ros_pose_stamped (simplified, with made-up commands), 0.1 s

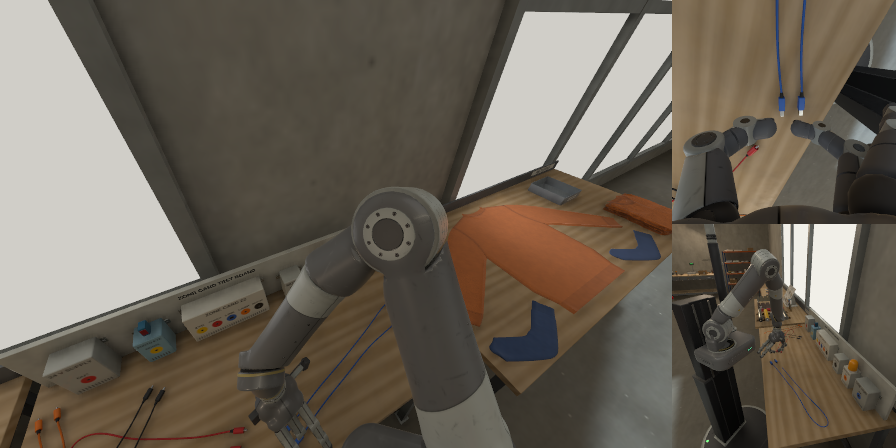R 173 341 96, -4 -7 -100, -52 -85 8, 17, tips 0 -21 158, 30 125 157, 0 19 160, -30 125 157. Base. Camera 23 175 899, 75 17 -64, 22 -98 0
pose: {position: {x: 0.1732, y: 0.3410, z: 0.0961}, orientation: {x: 0.962, y: -0.269, z: -0.010, w: 0.037}}
gripper: {position: 0.0167}
thumb: {thumb_x: 0.0000, thumb_y: -0.0214, thumb_z: 0.1577}
index: {index_x: 0.0303, index_y: 0.1246, index_z: 0.1569}
middle: {middle_x: 0.0000, middle_y: 0.0186, middle_z: 0.1599}
ring: {ring_x: -0.0303, ring_y: 0.1246, ring_z: 0.1569}
base: {forward: 0.0000, left: 0.0000, turn_left: 0.000}

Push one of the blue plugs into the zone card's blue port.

pose: {position: {x: 0.1684, y: 0.3401, z: 0.0840}, orientation: {x: 0.968, y: -0.248, z: -0.009, w: 0.037}}
gripper: {position: 0.0166}
thumb: {thumb_x: 0.0000, thumb_y: -0.0216, thumb_z: 0.1578}
index: {index_x: 0.0303, index_y: 0.1246, index_z: 0.1568}
middle: {middle_x: 0.0000, middle_y: 0.0194, middle_z: 0.1602}
ring: {ring_x: -0.0303, ring_y: 0.1246, ring_z: 0.1568}
